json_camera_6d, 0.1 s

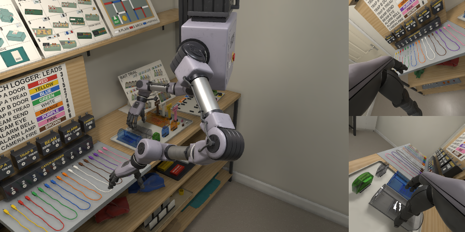R -211 49 1929, 3 88 48, -55 41 -72, 80, tips 15 1 126, 25 94 126, 5 96 126, -15 96 121, -38 93 108. L -183 272 1282, 2 87 48, 96 12 -25, 96, tips 15 12 123, 26 -105 124, 5 -106 125, -16 -106 122, -40 -102 103. Base. Camera 1060, -2 -87 -49
{"right": {"position": [-0.211, 0.049, 1.929], "rotation": [0.833, 0.246, -0.496, -0.552, 0.413, -0.724], "gripper": 0.080, "thumb": [0.015, 0.001, 0.126], "index": [0.025, 0.094, 0.126], "middle": [0.005, 0.096, 0.126], "ring": [-0.015, 0.096, 0.121], "little": [-0.038, 0.093, 0.108]}, "left": {"position": [-0.183, 0.272, 1.282], "rotation": [0.276, -0.471, 0.838, 0.961, 0.115, -0.252], "gripper": 0.096, "thumb": [0.015, 0.012, 0.123], "index": [0.026, -0.105, 0.124], "middle": [0.005, -0.106, 0.125], "ring": [-0.016, -0.106, 0.122], "little": [-0.040, -0.102, 0.103]}, "base": [0.000, 0.000, 0.000]}

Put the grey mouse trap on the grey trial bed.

{"right": {"position": [-0.210, 0.078, 1.945], "rotation": [0.833, 0.250, -0.494, -0.553, 0.414, -0.723], "gripper": 0.072, "thumb": [0.015, 0.004, 0.125], "index": [0.025, 0.091, 0.126], "middle": [0.005, 0.092, 0.126], "ring": [-0.015, 0.091, 0.121], "little": [-0.037, 0.089, 0.109]}, "left": {"position": [-0.183, 0.272, 1.282], "rotation": [0.276, -0.472, 0.837, 0.961, 0.115, -0.252], "gripper": 0.096, "thumb": [0.015, 0.012, 0.123], "index": [0.026, -0.105, 0.124], "middle": [0.005, -0.106, 0.125], "ring": [-0.016, -0.106, 0.122], "little": [-0.040, -0.102, 0.103]}, "base": [0.000, 0.000, 0.000]}
